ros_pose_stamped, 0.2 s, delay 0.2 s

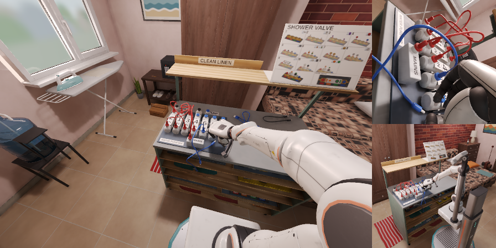R 542 104 943, 33 -13 -94, 59 81 9, 12, tips 24 43 155, 25 91 157, 9 62 106, -14 57 94, -30 56 84. Base. Head 14 43. Camera 21 178 1541, 71 17 -69, 23 -97 0
pose: {position: {x: 0.5422, y: 0.1038, z: 0.9426}, orientation: {x: 0.312, y: 0.933, z: -0.011, w: 0.179}}
gripper: {position: 0.0125}
thumb: {thumb_x: 0.0243, thumb_y: 0.0428, thumb_z: 0.1548}
index: {index_x: 0.0248, index_y: 0.0911, index_z: 0.1569}
middle: {middle_x: 0.0093, middle_y: 0.0622, middle_z: 0.1055}
ring: {ring_x: -0.0138, ring_y: 0.0568, ring_z: 0.0937}
little: {little_x: -0.0300, little_y: 0.0557, little_z: 0.0842}
base: {forward: 0.0000, left: 0.0000, turn_left: 0.000}
head: {pan: 0.236, tilt: 0.757}

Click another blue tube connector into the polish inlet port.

pose: {position: {x: 0.5423, y: 0.1025, z: 0.9427}, orientation: {x: 0.312, y: 0.933, z: -0.010, w: 0.178}}
gripper: {position: 0.0122}
thumb: {thumb_x: 0.0246, thumb_y: 0.0423, thumb_z: 0.1550}
index: {index_x: 0.0249, index_y: 0.0914, index_z: 0.1568}
middle: {middle_x: 0.0092, middle_y: 0.0625, middle_z: 0.1052}
ring: {ring_x: -0.0138, ring_y: 0.0575, ring_z: 0.0932}
little: {little_x: -0.0296, little_y: 0.0558, little_z: 0.0843}
base: {forward: -0.0079, left: 0.0245, turn_left: 0.000}
